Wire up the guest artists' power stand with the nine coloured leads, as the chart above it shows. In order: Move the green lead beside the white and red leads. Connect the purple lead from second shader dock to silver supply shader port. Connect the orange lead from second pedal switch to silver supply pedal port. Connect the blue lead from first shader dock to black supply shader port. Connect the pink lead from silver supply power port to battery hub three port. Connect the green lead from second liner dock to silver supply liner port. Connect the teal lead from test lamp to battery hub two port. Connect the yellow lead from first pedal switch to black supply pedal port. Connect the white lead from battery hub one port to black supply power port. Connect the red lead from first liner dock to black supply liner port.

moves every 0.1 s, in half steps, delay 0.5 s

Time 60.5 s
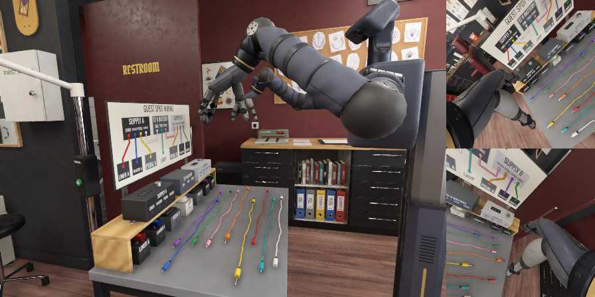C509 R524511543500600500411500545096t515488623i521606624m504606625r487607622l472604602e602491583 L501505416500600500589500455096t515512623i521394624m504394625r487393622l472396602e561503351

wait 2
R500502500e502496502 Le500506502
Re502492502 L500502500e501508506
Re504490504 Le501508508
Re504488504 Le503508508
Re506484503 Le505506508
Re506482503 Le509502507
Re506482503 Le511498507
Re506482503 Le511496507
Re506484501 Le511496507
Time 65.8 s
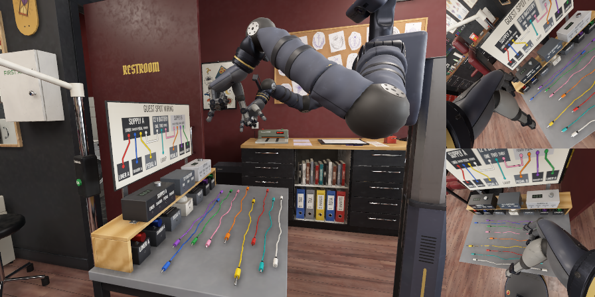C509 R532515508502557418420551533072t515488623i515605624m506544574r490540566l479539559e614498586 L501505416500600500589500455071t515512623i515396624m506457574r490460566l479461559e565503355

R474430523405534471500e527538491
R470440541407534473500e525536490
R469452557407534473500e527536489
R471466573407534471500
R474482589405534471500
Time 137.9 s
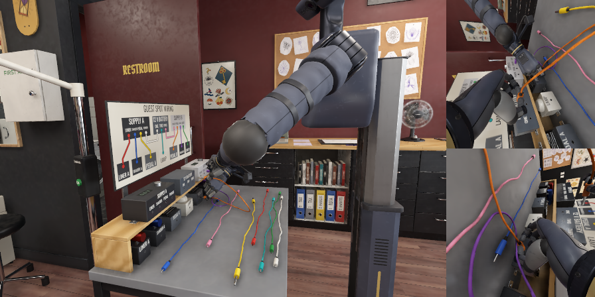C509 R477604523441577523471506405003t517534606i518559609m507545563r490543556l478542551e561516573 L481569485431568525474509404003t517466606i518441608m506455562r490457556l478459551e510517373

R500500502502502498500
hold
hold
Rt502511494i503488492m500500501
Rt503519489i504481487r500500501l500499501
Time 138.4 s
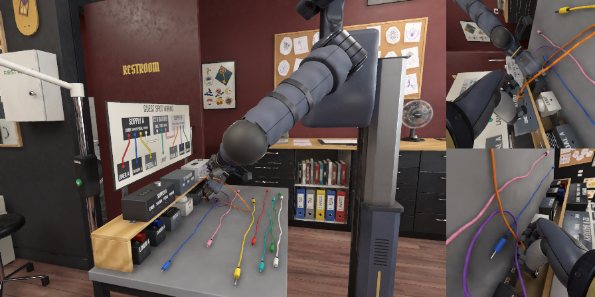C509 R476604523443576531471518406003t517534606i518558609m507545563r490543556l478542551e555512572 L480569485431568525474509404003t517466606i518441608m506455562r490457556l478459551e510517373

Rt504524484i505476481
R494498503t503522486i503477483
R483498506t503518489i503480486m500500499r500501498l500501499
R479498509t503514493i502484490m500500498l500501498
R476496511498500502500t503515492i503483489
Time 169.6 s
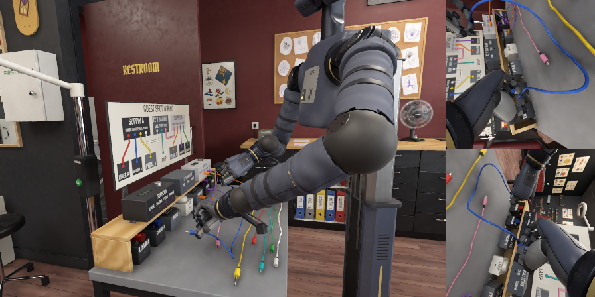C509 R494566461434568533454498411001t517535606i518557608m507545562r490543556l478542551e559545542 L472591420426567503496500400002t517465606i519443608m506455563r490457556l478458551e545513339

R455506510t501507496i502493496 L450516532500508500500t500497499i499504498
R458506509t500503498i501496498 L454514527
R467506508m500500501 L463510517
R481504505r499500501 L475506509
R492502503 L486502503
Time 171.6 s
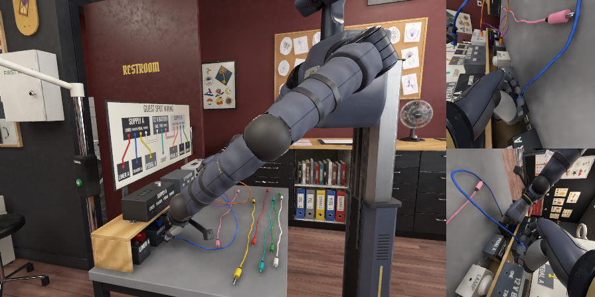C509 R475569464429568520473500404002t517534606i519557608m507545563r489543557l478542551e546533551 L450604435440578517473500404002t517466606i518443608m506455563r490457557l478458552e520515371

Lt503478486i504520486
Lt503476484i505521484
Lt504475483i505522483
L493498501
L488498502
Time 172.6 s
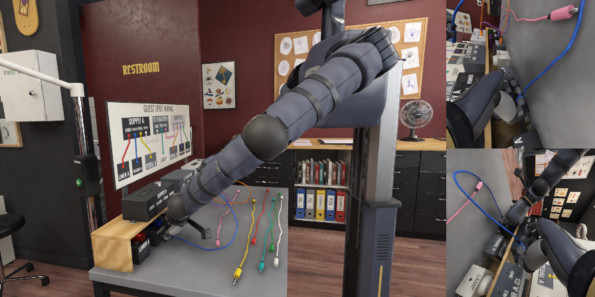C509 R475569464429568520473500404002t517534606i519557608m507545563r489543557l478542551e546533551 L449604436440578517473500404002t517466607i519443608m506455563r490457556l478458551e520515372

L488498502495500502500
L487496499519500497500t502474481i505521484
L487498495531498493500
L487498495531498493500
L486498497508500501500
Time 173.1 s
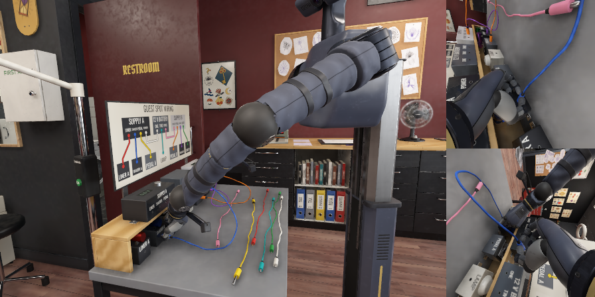C509 R475569464429568520473500404002t517534606i519557608m507545563r489543557l478542551e546533551 L448604436436577502473480406002t519466607i519444607m506455563r490457556l478458551e513506376

L487498501482500508500
L488498504468498511500i505521486
R497502501 L488498502469498511500
L487498499493500506500
L486496498520500499500
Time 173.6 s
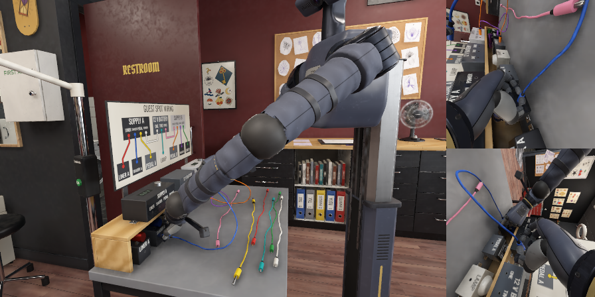C509 R475568464429568520473500404002t517534606i519557608m507545563r489543557l478542551e546533551 L448604436440578516472498404002t519466607i519444607m506455563r490457556l478458551e519515373

L484496496533498494500
L484498496530498495500
L486498497507500503500
L487498499483500510500
L487498501471500514500
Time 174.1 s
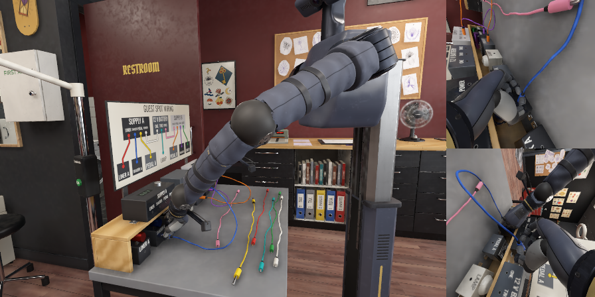C509 R475569465429568519473500404002t517534606i519557608m507545563r489543557l478542551e546533551 L448604436436577508473487405002t520466608i519444607m506455563r490457556l478458551e516510374

L487498501468500515500t500475480
L487498499478498511500
hold
hold
hold
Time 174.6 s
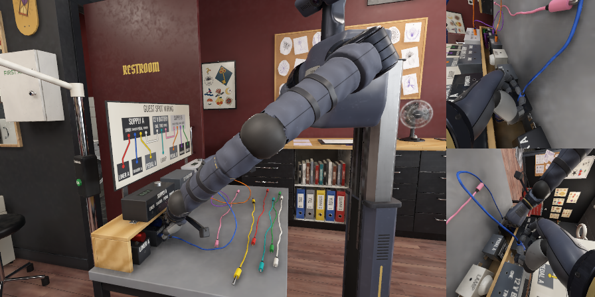C509 R475569465429568520473500404002t517534606i519557608m507545563r489543557l478542551e546533551 L447604436434575509472487405001t520465607i519444608m506455563r490457556l478458551e517512374

hold
L488498497503500503500
L488496497505500504500
L486496497510498502500
L484496496516498502500
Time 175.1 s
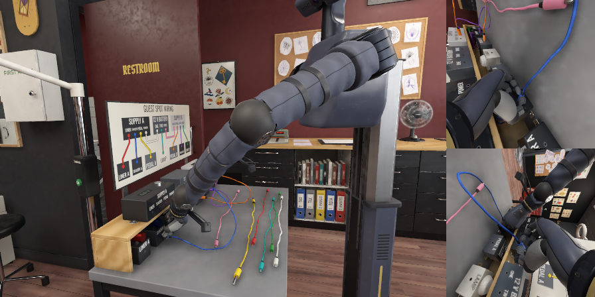C509 R475569464429568520473500404002t517534606i519557608m507545563r489543557l478542551e546533551 L447604436431573502473477406001t520465607i519443608m506455563r490457556l478458551e514507376

L484496496522498500500t499475480i505522484
L482496497522498498500
L482496497519498497500
L482496497512498498500
L484496498506498500500
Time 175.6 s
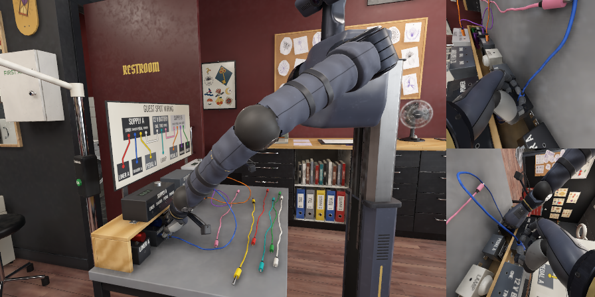C509 R475569464429568520473500404002t517534606i519557608m507545563r489543557l478542551e546533551 L446603436431572507473484405001t520465607i518443608m506455563r490457556l478458551e518512373

L483496499
hold
Lt499476481
L483496499499498502500
L483496499495498502500
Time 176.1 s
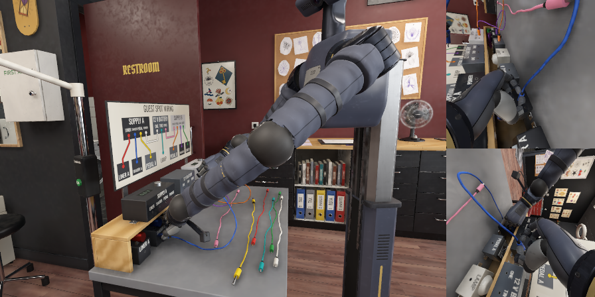C509 R475569464429568520473500404002t517534606i519557608m507545563r489543557l478542551e546533551 L446603436433573517473498404001t519465607i519443608m506455563r490457556l478458551e523519372

L482496501488498504500
L481496503480498507500
L481498503475498509500
L480498502477500508500
L480496501484500507500
L480496501491498505500t502476483i505523483
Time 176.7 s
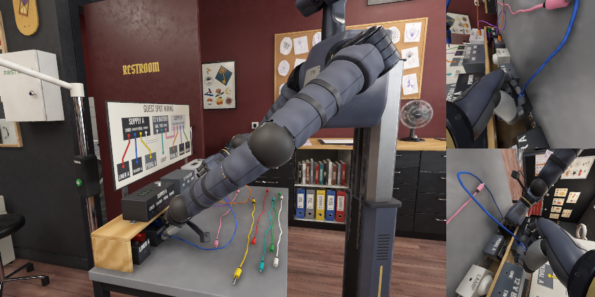C509 R475568464429568520473500404002t517534606i519557608m507545563r489543557l478542551e546533551 L446603436433573515473495404001t519465607i519443608m506455563r490457556l478458551e521517372

hold
hold
L478496500504498500500
L478496500512498498500
L478496500519498497500
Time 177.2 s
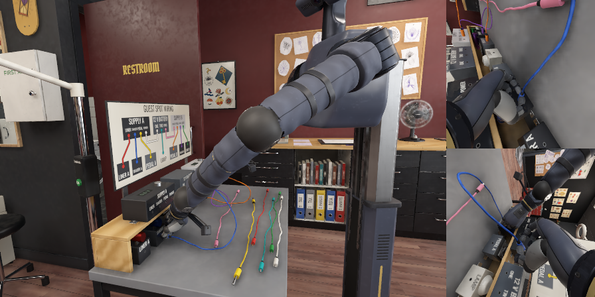C509 R475569464429568520473500404002t517534606i519557608m507545563r489543557l478542551e546534551 L446603436429571503474477406001t519465607i519443608m506455563r490457556l478458551e516509374

L479496498523498496500
L479498498521498496500e528544505
L479498498516498498500e520532510
L478498500509498499500
L478498500
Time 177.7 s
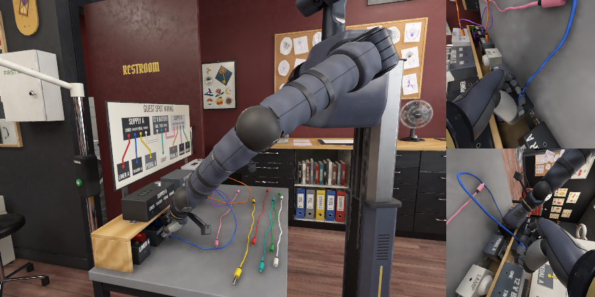C509 R475568464429568520473500404002t517534606i519557608m507545563r489543557l478542551e546533551 L446603436431572507473483405001t520465606i519443608m506455563r490457556l478458551e518513373

hold
hold
L485498500t500487493i502513493
L491498501t500501500i500501500
L496500498i499499500
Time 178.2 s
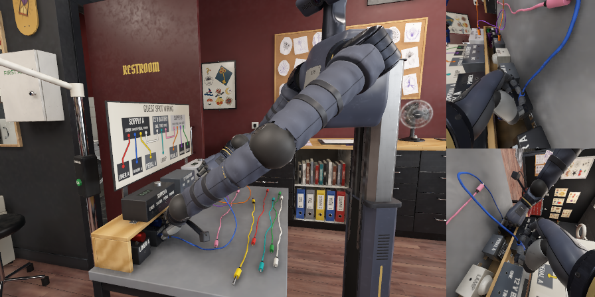C509 R475568464429568520473500404002t517534606i519557608m507545563r489543557l478542551e546533551 L446603436433573517473497404001t520465606i519443608m506455563r490457556l478458551e523520373

L503502499t499503500i499497500
Rt501504499i501495497l500500501 L506504500503500503500t499504500i499496500
L507504499504502506500t500504500i499496500
L508504497506500507500
L505504498506500507500t499500500i500498500m500501504r500502502l500501501
Lt499499500m500502507r500502506l501502505
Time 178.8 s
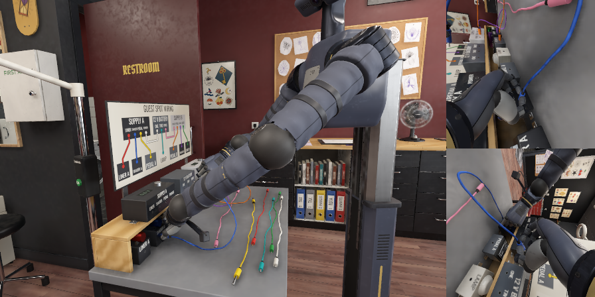C509 R475569465429568520473500404002t517534606i519557608m507545563r489543557l478542551e546533551 L446603436433572516474497404003t520466606i519442608m506455563r490457556l478458551e523520372

L501500498t498499500m500502507r500500505l500501504
Lt499499500m500500506r500500503l500501502
Lm500499505r500500502l501502503
Lr500500502
Lr500500502
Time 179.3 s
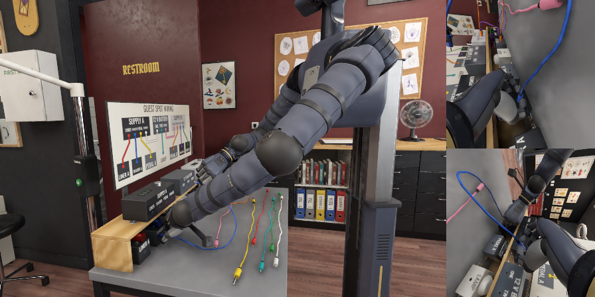C509 R475569464429568520473500404002t517534607i519557608m507545563r489543557l478542552e546533551 L447604436429568519473500404009t519470606i518437608m506456565r490459557l478459552e527524371

Lt499500500r500500502l500500501
Lr500500502l500499501
L501498503r500500502
Ll500499501
L500498500r500501501
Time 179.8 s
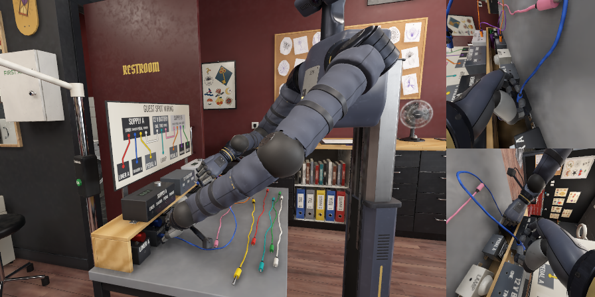C509 R475569464429568520473500404002t517534607i519557608m507545563r489543557l478542552e546533551 L447604436429568520473500404008t518469606i518437608m506456574r490459564l479462558e528524371

hold
Lt500495500i500506499
hold
Li500505500
Lt501497498i501503498m500500499r500500499
Lt502488493i503511493m500500497r500500497l500500498
Lt503481488i504517487l501500497
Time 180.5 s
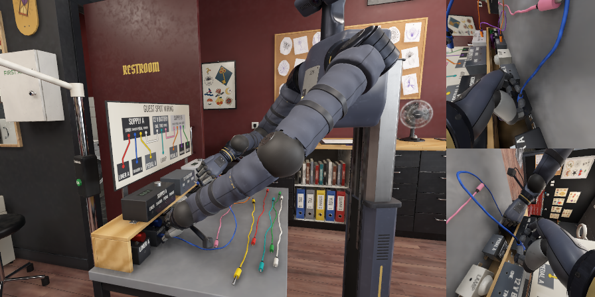C509 R475569464429568520473500404002t517534607i519557608m507545563r489543557l478542552e546533551 L447604436429568520473500404006t517468606i518438608m506456574r490460566l479461559e527523370

Lt502482489i502516489m500500497r500500497
Lt502481489i501517489m500500497r500500497l501499498
Lt503482490i503517490m500500497r500500497l501499498
Lt503484490i503516490m500500497r500500497l500500498
Lt502485491i503514491m500500497r500500497l500500498
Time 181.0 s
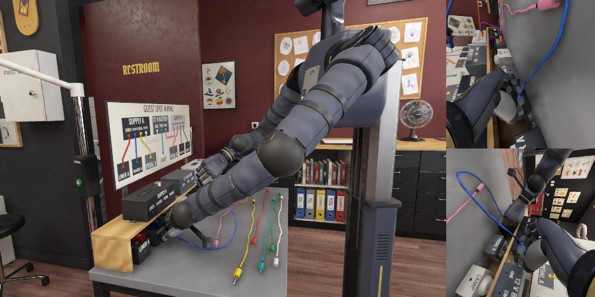C509 R475569464429568520473500404002t517534607i519557608m507545563r489543557l478542552e546533551 L447604436429568519473500404000t518465606i521443607m506456571r490460564l479461557e527523370

Lt502486492i503513492m500500497l500500498
Lt502487493i503512493m500500497r500499498l500499498
Lt501488493i502511493l500499498
Li502511494m500499498r500499499
Lt501489494i502510494r500499499l500499499
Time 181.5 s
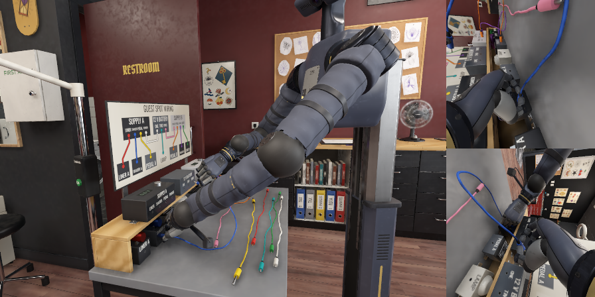C509 R475569464429568520473500404002t517534607i519557608m507545563r489543557l478542552e546533551 L447604436429568520473500404001t518465607i518443608m506456567r490460559l479460554e527523370

hold
Lt502483490i503515490m500500501r499498499
Lt503477484i505521484
hold
L500500500498500499500t503475483i505522483m500500499
L497500501493500501500
L495500502488500504500
Rt500505498r500500499l501500499 L491500501483500504500
L487500501478500506500
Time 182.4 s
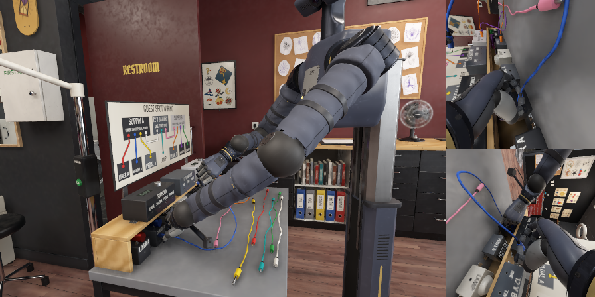C509 R475569464429568520473500404002t517534607i519557608m507545563r489543557l478542552e546533551 L447604436429568520473500404001t518465606i519443608m506455564r490457556l478458551e527523370

L485498500480498507500
L483498499485498505500
L484498498490498503500
L484498498t501475482i505522485
hold
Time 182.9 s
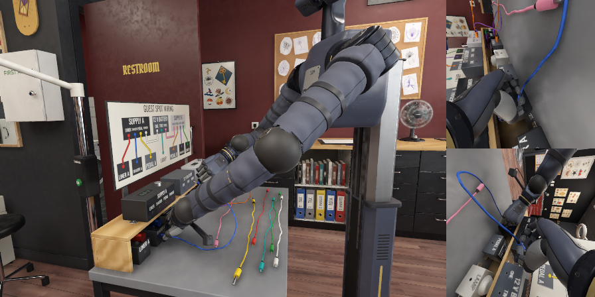C509 R475569464429568520473500404002t517534607i519557608m507545563r489543557l478542551e546533551 L447604436428568513473490404001t519465607i518443607m507455563r490457556l478458551e523519370

hold
L488498497t500486492i502512494
L494500500t500501500i500501500
L498502499t500502500i499499500
L502502501t500503501i499497500
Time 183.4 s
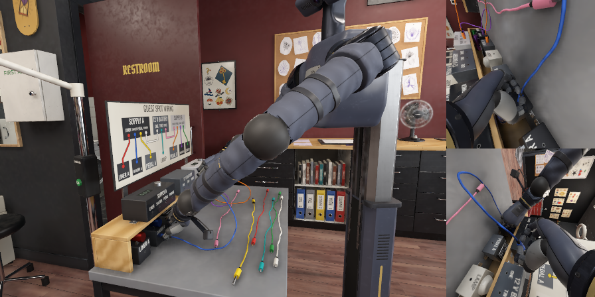C509 R475569464429568520473500404002t517534607i519557608m507545563r490543556l478542551e546533551 L447604436426567506473480406001t520465607i519443607m507455563r490457556l478458551e520514371

L504498500t500503500i499496500
L506494500
L512486498i499499500
R499500497 L520476493t499500500i500499500m500501505r500501502l501502502
R495500487 L528468475m500501506r500502506l501503503
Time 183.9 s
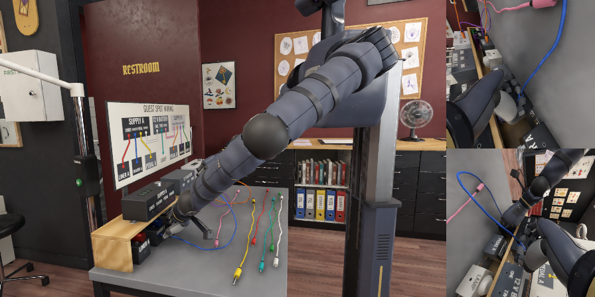C509 R475569464429568520473500404002t517534607i519557608m507545563r490543556l478542551e546533551 L447604436426567506474480406004t520467607i519442607m507455563r490457556l478458551e520514371

R488500471 L534468458500498500500t499499500i500499501m500500506r500500505l500502505
R475500444 L536468443504490500500t499499500m500500506r500500502
R463502420 L535470436509482499500m500500505r500500502l500500502
R455500408t500505497 L526474431513474501500r500500502l501500502
R455502410t500506497i501494497e453500414 L517480427514468502500m500500502r500500502
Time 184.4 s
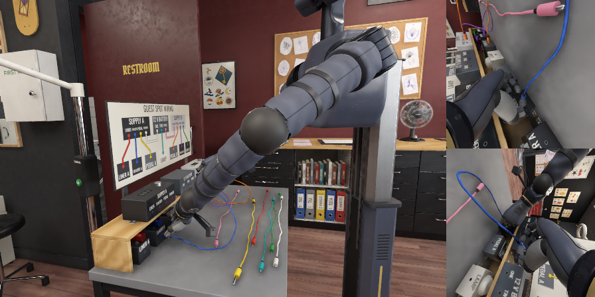C509 R474569464429568520473500404002t517534607i519557608m507545563r490543556l478542551e545534550 L451599434426567506474479406007t519469607i518438607m507456567r490459559l479460553e519508365

R456502428t500507496i501493496m500500499 L510484424514466502500r500500502l501500502
R456504450t501508496i501492495 L506486422514468502500l500500502
R456506471t501509496i501491495 L506486422514468502500
R459508483t502510495i502490494 L506488422514468502500r500501501
R467506491 L504488422514466502500
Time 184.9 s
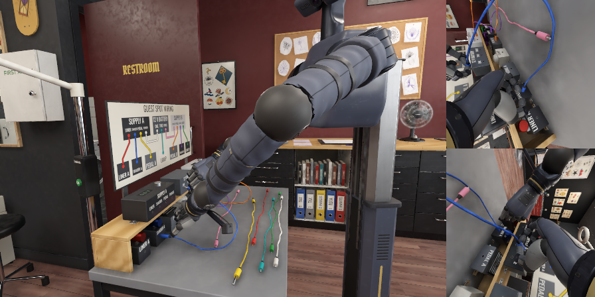C509 R465569444429568520473500404002t517535606i519557608m507545563r490543556l478542551e535536531 L459592417425566497493488401007t518468607i518438608m507456574r490459563l479461558e529503347

R478504495t501509496i502492495 L502488425513468501500r500501501e548502472
R489502500t501505498i501495497 L503488441511474500500
R497500501t500504498i500496497 L501490460508482501500
Rt501504498m500500501 L502496479
hold
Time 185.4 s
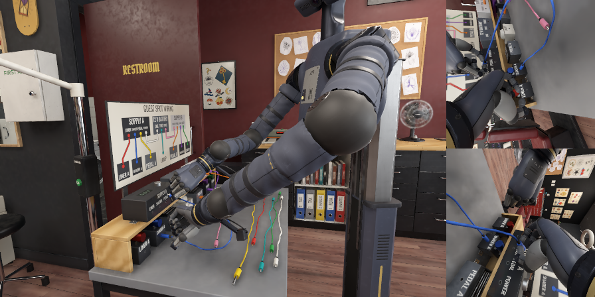C509 R454571436429568520473500404002t516535606i519557608m507545562r490543556l478542551e529534520 L460589397427567485520500402007t518468607i518438608m507456574r490459565l478461559e546507335

Ri501495497
Rt501505498 L500500500
R500502500499500497500 L500500500500498500500
R500506500498500495500m500500499
R498508499497500490500 L502500501500500500500
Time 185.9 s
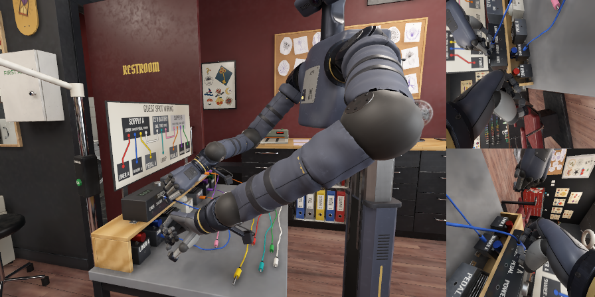C509 R452571435429568520473500404002t517535606i518557608m507545563r490543556l478542551e528533520 L461586385430568478536507407007t518468607i518438608m507456574r490460566l478461560e552507332

R498516499495500485500
R496520500495502481500 L500500500
R494524500494502478500
R494522500494502478500
R496518500494502482500
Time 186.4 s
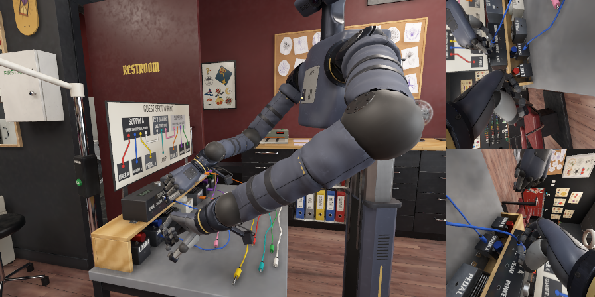C509 R452572435431570519473500404002t517535606i518557608m507545563r490543556l478542551e528533519 L461586385430568478537507407007t518468607i518438608m507456574r490460566l478461560e552507332

R495510502496502488500t500507497i501493497m500500501
R492506503499500493500t501510495i502490495l500500501
R488502504t501512494i502489493
R488500504i503488493
R490498503
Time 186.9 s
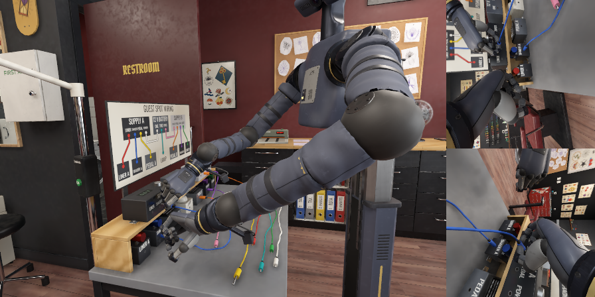C509 R451578435445582516472500404002t517535606i518557608m507545562r490543556l478542551e525530518 L461587385430568478536507407007t518468607i518438608m507456574r490460566l478461560e552507332

Rt502515492i503486491m500500499l500500499
Rt502518490i502485489
Rt502520488i502483488
R495500502t503522486i504481486
Rt503524483i504479484l501500500
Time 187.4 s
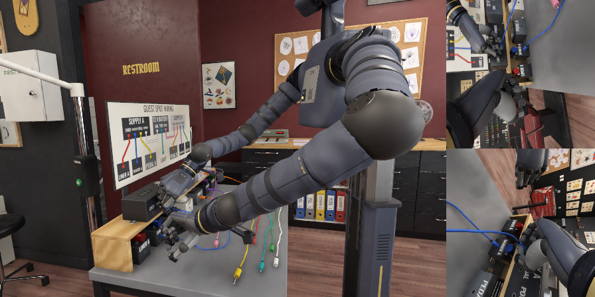C509 R449580435449585515472500404002t517535606i519557608m507545563r490543556l478542552e523528517 L461586385430568478536507407007t518468607i518438608m507456574r490460566l478461560e552507332

Rt503525482i505478483
R494498504501500503500
R494498504503500510500
R493496506504500517500
R488496508503500514500
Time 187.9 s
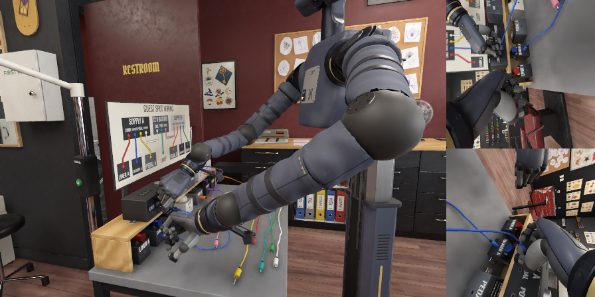C509 R449580435449585515472500404002t517534607i519557608m507545562r490543556l478542551e523528517 L461586385430568478536507407007t518468607i518438608m507456574r490460566l478461560e552507332

R485496509
R487496510491502505500
R489496511479502509500
R490498509473500508500
R490498509475500507500
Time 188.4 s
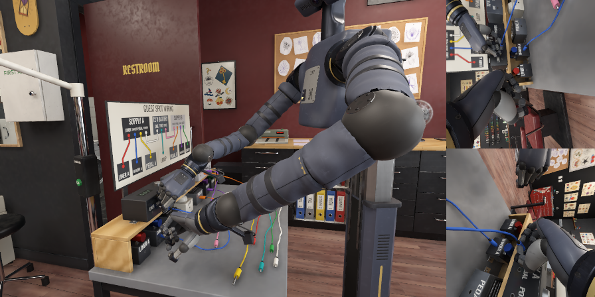C509 R448579436443580516472500404001t517535607i519557608m507545562r490543556l478542551e525530517 L461586385430568478536507407007t518468607i518438608m507456574r490460566l478461560e552507332

R490498509495502502500
R491500507519502497500
R489500506531500493500
R489500506528500494500
R490498509506502500500
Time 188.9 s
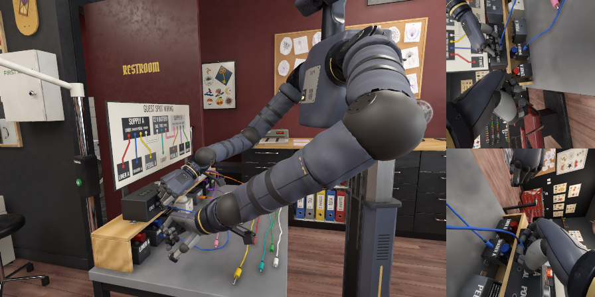C509 R448579435439579505472484405001t518535607i519557608m507545562r490543556l478542551e529533521 L461586385430568478536507407007t518468607i518438608m507456574r490460566l478461560e552507332

R489498511484502507500
R489498511472502510500
R489498511474502511500
R489500511495502507500
R488500508518500499500
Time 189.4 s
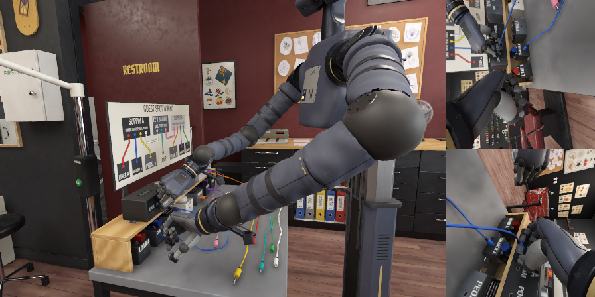C509 R448579436441579516472499404001t519535607i519557608m507545562r490543556l478542551e525530518 L461586385430568478536507407007t518468607i518438608m507456574r490460566l478461560e552507332

R486500507530500495500
R486498507529502497500
R487498510509502504500
R487498512485502509500
R487498512473502513500
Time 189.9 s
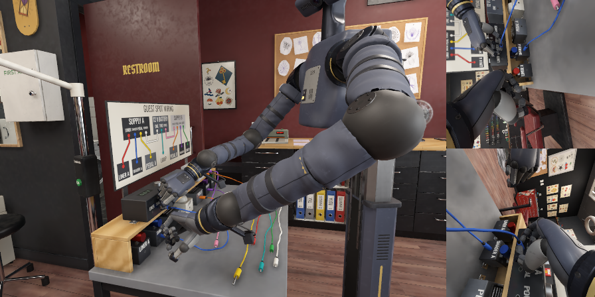C509 R447579436437577506472485405001t518535607i519557608m507545562r490543556l478542551e528533520 L461586385430568478536507407007t518468607i518438608m507456574r490460566l478461560e552507332

R486498514472502515500
R485500511483502510500
R485500511
R485500511499502502500
hold
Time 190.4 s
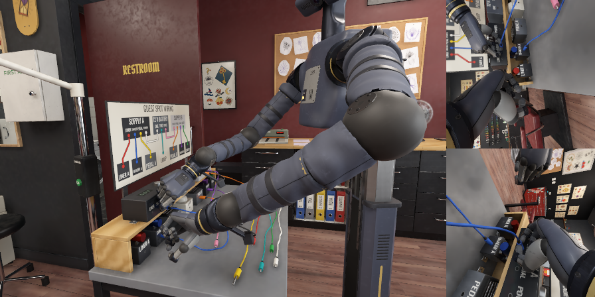C509 R447579436436576511472490404001t520535607i519556608m507545562r490543556l478542551e529534519 L461586385430568478536507407007t518468607i518438608m507456574r490460566l478461560e552507332

hold
hold
R486498514502502501500
R486500514512502498500t499525481i505478484e480482502
R484500513524502495500e467472495
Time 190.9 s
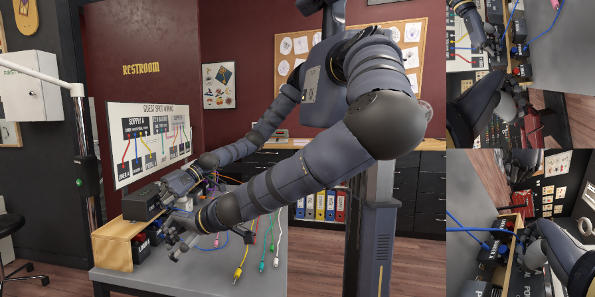C509 R447579435432573503473478406001t520535607i519556607m507545562r490543556l478542551e532536520 L461586385430568478536507407007t518468607i518438608m507456574r490460566l478461560e552507332

R484500513530502495500e464472487
R484500513526502495500
R489500511504502500500
R489498511484502507500
R488498513472502510500
R488498513473502508500
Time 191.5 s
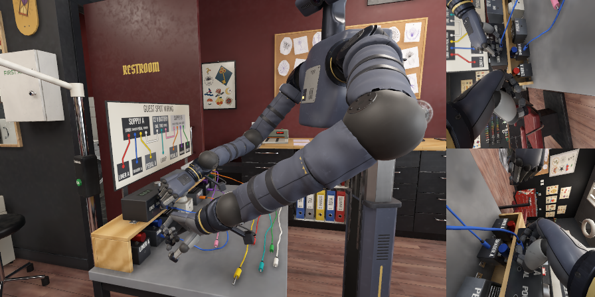C509 R447578436434574511472489405001t519535607i519557608m507545562r490543556l478542551e528532519 L461586385430568478537507407007t518468607i518438608m507456574r490460566l478461560e552507332

R487498510494502504500
R485498509520502499500
R485498509532500496500
R485498509530500495500
R485498509520502498500
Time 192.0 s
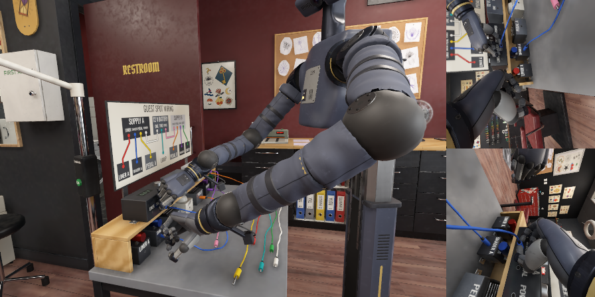C509 R446579436432573506472482406001t518535607i519557609m507545562r490543556l478542551e532536520 L461586385430568478536507407007t518468607i518438608m507456574r490460566l478461560e552507332

R485498511509502499500
hold
hold
R490500509t500519487i503481487 L501500509500496500500t499501500i499499500
R494500504t500507496i501493496 L505500519500492500500
